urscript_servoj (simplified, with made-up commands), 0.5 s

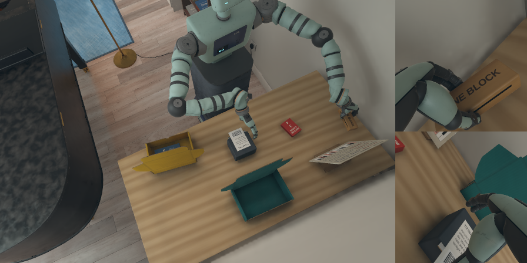R joints 81 56 -79 119 70 -93 112, 502 -124 117, 2 -8 -100, 100 7 2, 81, tips 12 -22 96, 18 101 97, 3 102 98. L joints 86 47 -97 52 85 -76 138, 691 369 68, 20 -6 -98, -29 -96 0, 40, tips 13 -13 104, 17 -66 106, 3 -66 105. Torso joints 223. Base. Camera 870 -475 1250, -39 10 -92, 47 88 -11
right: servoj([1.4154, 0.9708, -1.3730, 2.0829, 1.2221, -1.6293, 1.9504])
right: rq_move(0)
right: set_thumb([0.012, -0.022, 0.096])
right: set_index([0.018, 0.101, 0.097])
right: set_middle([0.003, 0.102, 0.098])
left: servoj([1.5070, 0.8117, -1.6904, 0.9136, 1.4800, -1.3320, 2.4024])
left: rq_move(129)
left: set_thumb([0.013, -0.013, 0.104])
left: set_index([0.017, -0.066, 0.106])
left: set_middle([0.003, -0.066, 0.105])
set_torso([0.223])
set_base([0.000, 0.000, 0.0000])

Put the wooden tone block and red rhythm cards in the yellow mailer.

right: servoj([1.4526, 0.6179, -1.3631, 1.7387, 1.1750, -1.5882, 1.8933])
right: set_thumb([0.012, -0.023, 0.096])
left: servoj([1.5081, 0.8122, -1.6894, 0.9133, 1.4811, -1.3327, 2.4009])
left: rq_move(178)
left: set_thumb([0.015, -0.040, 0.097])
left: set_index([0.018, -0.049, 0.101])
left: set_middle([0.003, -0.056, 0.102])
set_base([0.000, 0.000, 0.0001])
